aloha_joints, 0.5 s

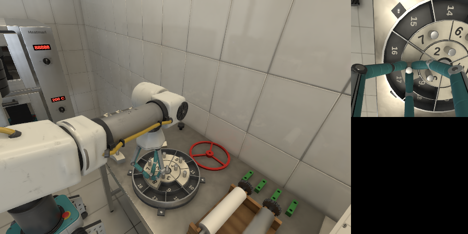R joints 84 108 -90 111 -91 83 -140, 292 -532 63, 0 -1 -100, 80 -60 0, 9, tips 0 -12 199, 9 5 199, -9 5 199. Torso joints 370. Base. Camera 6 -819 543, 70 50 -51, 61 -79 7
[1.473, 1.884, -1.563, 1.941, -1.589, 1.454, -2.441, 0.05, 0.000, -0.012, 0.199, 0.009, 0.005, 0.199, -0.009, 0.005, 0.199, 0.370, 0.000, 0.000, 0.000]

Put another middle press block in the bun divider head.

[1.463, 1.881, -1.579, 1.939, -1.596, 1.428, -2.441, 0.00, 0.000, -0.003, 0.196, 0.000, -0.001, 0.195, 0.001, -0.003, 0.195, 0.370, 0.000, 0.000, 0.000]
